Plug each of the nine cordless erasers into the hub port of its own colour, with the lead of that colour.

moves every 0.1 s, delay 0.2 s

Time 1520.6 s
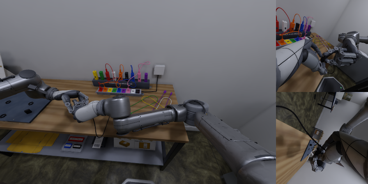C543 R430597325434532568429503430003t516537634i517563636m507548568r489546560e565596318 L428603327562550440431499428014t516471622i519427623m507453573r489455565e348557262 E504542

Rt504536483 L497493513501501501500t500499500m500499504
Rt504536483 L498491522504504503500
Rt504536483 L504492526507509507500m500500502r500500501
Rt504536483 L512495527510512509500
Rt504536483 L516498527512513510500
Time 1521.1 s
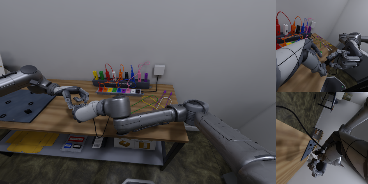C543 R431597325434532568429503430003t516537634i517563636m507548568r489546560e565596318 L428600337554557438425500434014t516471622i518428623m507453580r489456571e351561269 E504542

Rt504536483 L518500525513513510500
Rt504536483 L519502524514513509500
Rt504536483 L520503523514513508500
Rt504536483 L520504523514513508500
Rt504536483 L521505522515513507500
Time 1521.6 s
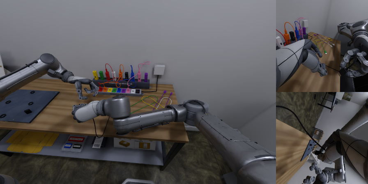C543 R430597325434532568429503430003t516537634i517563636m507548568r489546560e565596317 L436602350529577444412500453014t516471622i518428623m507453580r489456571e360568288 E504542

Rt504536483 L522507521515513506500
Rt504536483 L522509520515513505500
Rt504536483 L522509520516513505500
Rt504536483 L521511519516512504500e520504521
Rt504536483 L520512518516512504500
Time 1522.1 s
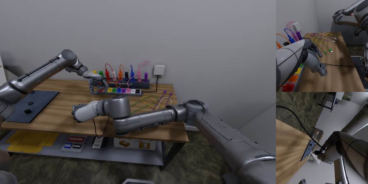C543 R430597325434532568429503430003t516537634i517563636m507548568r489546560e565596317 L446608362510592462403500475014t516471622i518428623m507453580r489456571e371572302 E504542

Rt504536483 L519514517516513503500
Rt504536483 L519516516516513502500
Rt504536483 L518519514516513501500
Rt504536483 L516521511516513500500
Rt504536483 L513523508514511500500
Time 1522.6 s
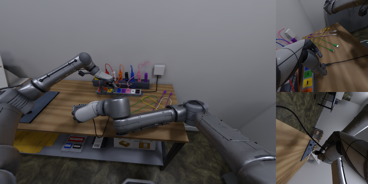C543 R430597325434532568429503430003t516537634i517563636m507548568r489546560e565596317 L453616371501599484400500496014t516471622i518428623m507453580r489456571e380576309 E504542

Rt504536483 L508524505510508500500
Rt504536483 L504519502506505500500
Rt504536483 L503509500
Rt504536483 L502502499
Rt504536483 L501499499
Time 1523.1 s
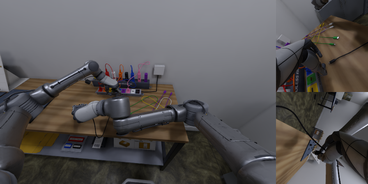C543 R430597325434532568429503430003t516537634i517563636m507548568r489546560e565596317 L457626375500600499400500509014t516471622i518428623m507453580r489456571e383582310 E504542

Rt504536483
Rt504536483 L501505496501500500500t500497500i500503500
Rt504536483 L501517490t500498500i500502500
Rt504536483 L502526487t500500501i500501500
Rt504536483 L501527492t500499500i500501500
Rt504536483 L502521497t500496499i501505499m500500499r500500499
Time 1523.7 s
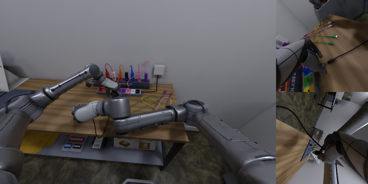C543 R430597325434532568429503430003t516537634i517563636m507548568r489546560e565596317 L457632372500600500400500509012t516469622i518429623m507453580r489456571e382585307 E504542

Rt504536483 L501514499t500499500i500501500m499500500r500500501
Rt504536483 L501508499r500500501
Rt504536483 L501504499
Rt504536483
Rt504536483
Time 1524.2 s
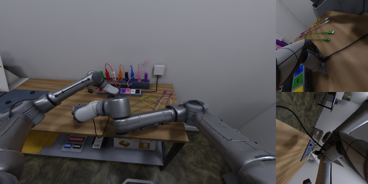C543 R430597325434532568429503430003t516537634i517563636m507548568r489546560e565596317 L458640372500600500400500509010t517468622i518431623m506453580r489456572e383589306 E504542

Rt504536483
Rt504536483
Rt504536483 Lt500499500
Rt504536483 Lt501497500i500502501
Rt504536483 Lt501495500i500504501
Rt504536483 Lt501495500
Rt504536483 L500501499t501495500i501505500
Rt504536483 Lt501495500i501505500
Rt504536483 Lt501495500i501505500
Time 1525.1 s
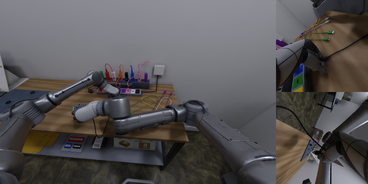C543 R430597325434532568429503430003t516537634i517563636m507548568r489546560e564596317 L458640372500600500400500509002t517463622i519434624m506454580r489456572e382589306 E504542

Rt504536483 Lt500499500i500501500
Rt504536483 L500501499500501500500t500495498i500504498m500499499r500500498
Rt504536483 Lt501491496i501508496m501500497r500500497
Rt504536483 Lt501490496i502510496m501500496r500500497
R505500503t504536483 L500497499t501490496r500500497
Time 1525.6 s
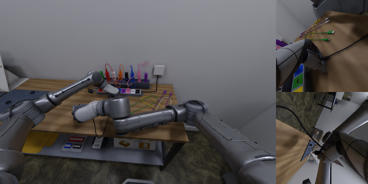C543 R430597325434532568429503430003t516537634i517563636m507548568r489546560e564596317 L458640372500600500400500510000t518460622i519437623m507453578r489456570e383589307 E504542

R515501511499501500500t504536483 L500492498t500491497m500500497r500500497
R526503520498503499500t504536483 L501484498t501491497m500500497r500500497
R535505527498505499500t504536483 L502474498t501491497m500500497r500500497
R539506532497507500500t504536483 L502469498498498500500t501490496m500500497r500499497
R540507534497508500500t504536483 L502471498493493501500t501491496m500500497r500499497
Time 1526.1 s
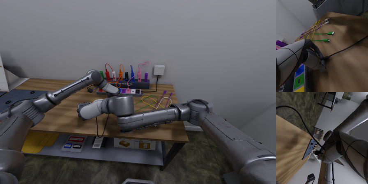C543 R437599331436534569427502432003t516537634i517563636m507548568r489546560e574594317 L458636371500600500400500510000t518459622i520437623m507453574r489456566e382587307 E504542

R540508535497508499500t504536483 L502475498488489501500
R540508535496508499500t504536483 L503479499486487500500t501491497m500499497r500499498
R540508535496510499500t504536483 L503482499485487499500
R540508535496511499500t504536483 L502483498485488498500e504491507
R539509535495511499500t504536483 L502484498485488498500t501491496i501509495m500499499r500499499
